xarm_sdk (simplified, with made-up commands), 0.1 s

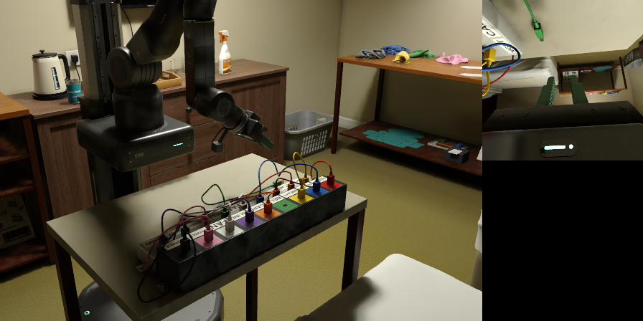R 385 215 121, 3 76 -65, -100 3 -2, 26. Base. Camera 1253 -633 566, -70 61 -38, 66 75 0
arm.set_servo_cartesian([385.0, 215.3, 121.3, -178.5, 49.7, -90.4])
arm.set_gripper_position(199)
base.move(0.0, 0.0, 0.0)

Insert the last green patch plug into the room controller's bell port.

arm.set_servo_cartesian([417.8, 215.1, 79.1, -180.5, 51.9, -91.9])
